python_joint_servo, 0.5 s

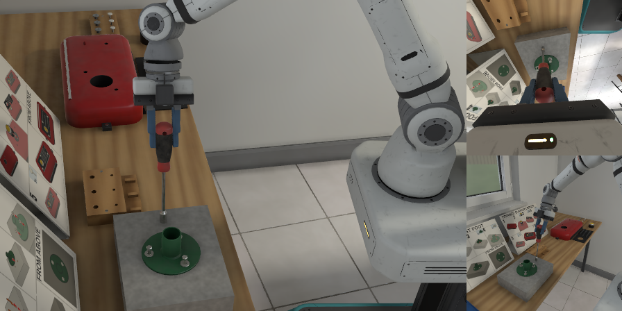R joints 8 27 101 28 61 62, 579 23 257, -3 41 -91, -100 -9 -1, 32. Torso joints 507. Base. Camera 573 1061 1065, -10 -77 -63, -100 6 7
arm.servo_j([0.132, 0.472, 1.757, 0.484, 1.061, 1.075])
arm.gripper.move(0.032)
torso.move(0.507)
base.move(0.000, 0.000, 0.000)

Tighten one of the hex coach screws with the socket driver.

arm.servo_j([0.002, 0.433, 1.783, 0.133, 0.933, 1.393])
arm.gripper.move(0.000)
